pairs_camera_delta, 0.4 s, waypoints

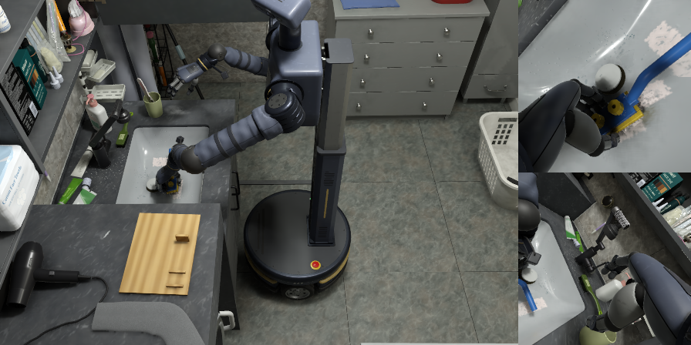R -317 -318 1984, -46 63 63, -67 21 -71, 72, tips 15 3 124, 24 90 125, 6 90 125, -10 40 66, -21 39 60. L -364 53 2066, 22 64 74, 98 -15 -15, 42, tips 17 -18 124, 21 -75 125, 4 -75 125, -13 -74 122, -28 -72 110. Base. Camera 2323, -3 -64 -77

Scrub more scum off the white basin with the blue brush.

R: position x=+0 y=-1 z=+1 rotation rx=-0.1 ry=+0.0 rz=+0.0 grip=-1 thumb thumb_x=+0 thumb_y=+0 thumb_z=+0 index index_x=+0 index_y=+0 index_z=+0 middle middle_x=+0 middle_y=+0 middle_z=+0 ring ring_x=+0 ring_y=+0 ring_z=+0 little little_x=+0 little_y=+0 little_z=+0 | L: position x=+4 y=+0 z=+3 rotation rx=-0.3 ry=+0.6 rz=-0.5 grip=-15 thumb thumb_x=+0 thumb_y=-34 thumb_z=-11 index index_x=-1 index_y=+20 index_z=-4 middle middle_x=+0 middle_y=+10 middle_z=-3 ring ring_x=+1 ring_y=+6 ring_z=-1 little little_x=+0 little_y=+0 little_z=+0 | base forward=+0 left=+0 turn_left=+0.0
